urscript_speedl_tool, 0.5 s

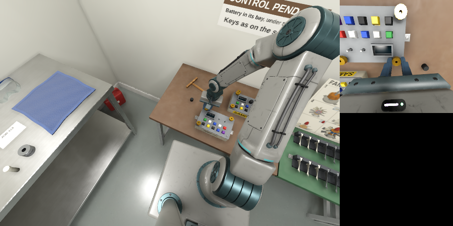R 225 717 421, 0 100 0, -93 0 36, 23. Base. Camera 785, 0 88 47, 100 0 0

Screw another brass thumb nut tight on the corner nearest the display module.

speedl(in_tool([0.001, 0.000, 0.002, 0.00, 0.01, 2.05]), a=5)
rq_move(214)
set_base([0.000, 0.000, 0.000])
